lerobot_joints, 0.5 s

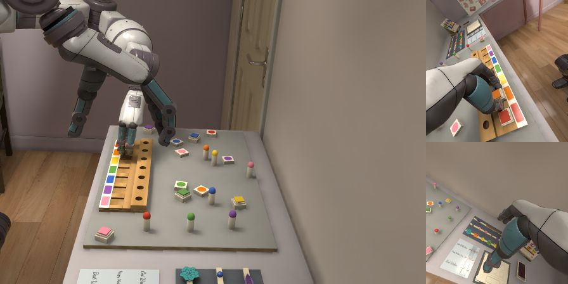R joints 42 94 14 108 90 -77 19, 617 -560 388, 0 0 -100, 100 0 0, 119, tips 21 -14 152, 30 130 154, 6 130 155. L joints 113 47 -95 117 98 -55 -24, 573 44 52, -9 9 -99, -1 100 9, 28, tips 21 -33 153, 34 -81 154, 9 -82 154. Torso joints 386. Base. Camera 692 -1271 722, 10 89 -44, 99 -7 8
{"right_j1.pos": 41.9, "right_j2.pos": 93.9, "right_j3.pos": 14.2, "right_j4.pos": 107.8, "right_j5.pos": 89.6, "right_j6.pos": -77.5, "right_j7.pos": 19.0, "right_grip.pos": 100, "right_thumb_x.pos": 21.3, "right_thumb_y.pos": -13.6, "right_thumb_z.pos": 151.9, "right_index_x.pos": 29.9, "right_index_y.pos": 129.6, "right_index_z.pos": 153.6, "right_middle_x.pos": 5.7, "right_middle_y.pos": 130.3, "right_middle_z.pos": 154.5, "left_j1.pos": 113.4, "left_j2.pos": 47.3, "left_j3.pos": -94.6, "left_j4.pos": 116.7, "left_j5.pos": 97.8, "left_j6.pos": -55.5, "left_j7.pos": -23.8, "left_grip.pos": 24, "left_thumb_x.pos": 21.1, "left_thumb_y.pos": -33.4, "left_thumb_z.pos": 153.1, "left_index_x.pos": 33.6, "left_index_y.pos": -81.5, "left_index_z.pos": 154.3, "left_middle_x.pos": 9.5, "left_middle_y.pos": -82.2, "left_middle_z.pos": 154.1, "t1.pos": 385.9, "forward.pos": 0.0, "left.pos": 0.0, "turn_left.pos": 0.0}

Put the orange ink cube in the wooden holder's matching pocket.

{"right_j1.pos": 42.0, "right_j2.pos": 93.8, "right_j3.pos": 14.2, "right_j4.pos": 107.9, "right_j5.pos": 89.6, "right_j6.pos": -77.6, "right_j7.pos": 19.1, "right_grip.pos": 100, "right_thumb_x.pos": 21.2, "right_thumb_y.pos": -13.5, "right_thumb_z.pos": 151.9, "right_index_x.pos": 30.0, "right_index_y.pos": 129.5, "right_index_z.pos": 153.6, "right_middle_x.pos": 5.7, "right_middle_y.pos": 130.2, "right_middle_z.pos": 154.5, "left_j1.pos": 111.5, "left_j2.pos": 49.7, "left_j3.pos": -93.9, "left_j4.pos": 119.0, "left_j5.pos": 94.2, "left_j6.pos": -50.7, "left_j7.pos": -24.9, "left_grip.pos": 11, "left_thumb_x.pos": 23.0, "left_thumb_y.pos": -46.3, "left_thumb_z.pos": 150.1, "left_index_x.pos": 33.0, "left_index_y.pos": -76.3, "left_index_z.pos": 153.4, "left_middle_x.pos": 9.2, "left_middle_y.pos": -77.2, "left_middle_z.pos": 152.4, "t1.pos": 385.8, "forward.pos": 0.1, "left.pos": -0.1, "turn_left.pos": 0.0}
